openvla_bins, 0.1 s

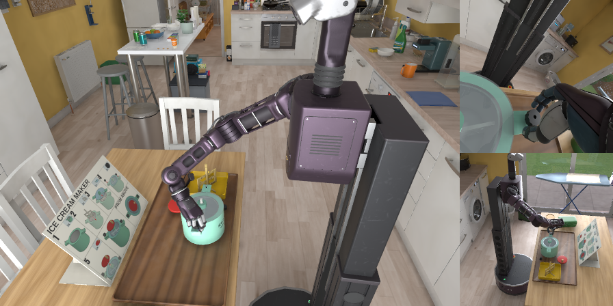R -119 254 1058, 2 83 56, 71 38 -59, 35, tips 13 16 104, 20 63 105, 5 63 105, -8 33 56, -18 33 50. Base. Camera 956, -2 -83 -56

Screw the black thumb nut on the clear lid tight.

128 128 128 128 128 128 110 128 128 128 128 128 128 128 128 128 128 128 128 128 128 128 128 128 128
